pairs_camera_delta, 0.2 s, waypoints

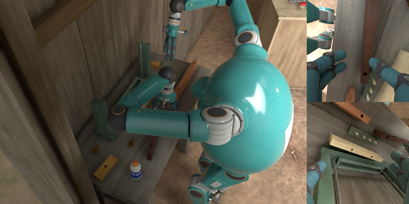R 71 -248 1432, -17 87 46, 12 48 -87, 110, tips 0 -64 146, 12 63 147, -12 63 147. L 56 44 1328, 0 66 75, -97 -19 17, 38, tips 0 28 146, 12 -27 147, -12 -27 147. Base. Camera 1162, 0 -66 -75

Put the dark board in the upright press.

R: position x=+0 y=+0 z=+0 grip=+1 thumb thumb_x=+0 thumb_y=+0 thumb_z=+0 index index_x=+0 index_y=+0 index_z=+0 middle middle_x=+0 middle_y=+0 middle_z=+0 | L: position x=+0 y=+0 z=+0 rotation rx=+0.0 ry=+0.1 rz=+0.1 grip=+1 thumb thumb_x=+0 thumb_y=+0 thumb_z=+0 index index_x=+0 index_y=+0 index_z=+0 middle middle_x=+0 middle_y=+0 middle_z=+0
